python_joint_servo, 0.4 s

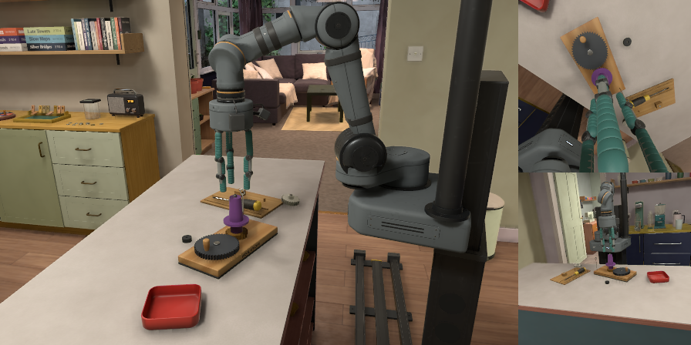R joints -59 35 7 106 -22 78 -99, 415 256 168, 1 1 -100, 98 18 1, 50. Torso joints 704. Base. Camera -56 1077 520, 42 -85 -33, -90 -43 -2
arm.servo_j([-1.025, 0.608, 0.118, 1.857, -0.385, 1.367, -1.720])
arm.gripper.move(0.050)
torso.move(0.704)
base.move(0.000, 0.000, 0.000)

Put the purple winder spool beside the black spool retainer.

arm.servo_j([-1.027, 0.614, 0.127, 1.881, -0.369, 1.335, -1.709])
